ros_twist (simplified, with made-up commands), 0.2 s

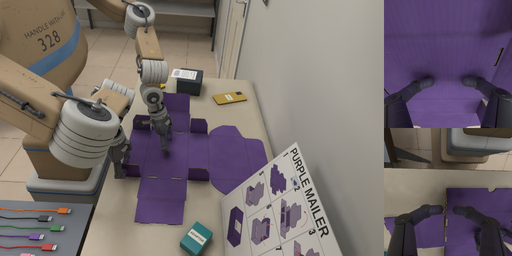R 266 -149 39, 8 10 -99, 0 99 10, 16, tips 0 -17 130, 0 16 131. L 393 -1 2, 26 -3 -97, 0 100 -3, 49, tips 0 32 129, 0 -33 131. Base. Camera 450 -689 702, 2 75 -66, 100 2 6

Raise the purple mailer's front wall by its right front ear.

right_twist: {linear: {x: 0.000, y: 0.000, z: 0.000}, angular: {x: 0.00, y: 0.00, z: 0.00}}
right_gripper: {position: 0.010}
right_thumb: {thumb_x: 0.000, thumb_y: 0.009, thumb_z: 0.000}
right_index: {index_x: 0.000, index_y: -0.022, index_z: 0.000}
left_twist: {linear: {x: 0.000, y: 0.000, z: 0.000}, angular: {x: 0.00, y: 0.00, z: 0.00}}
left_gripper: {position: 0.051}
left_thumb: {thumb_x: 0.000, thumb_y: 0.000, thumb_z: 0.000}
left_index: {index_x: 0.000, index_y: 0.000, index_z: 0.000}
cmd_vel: {linear: {x: 0.000, y: 0.000}, angular: {z: 0.00}}
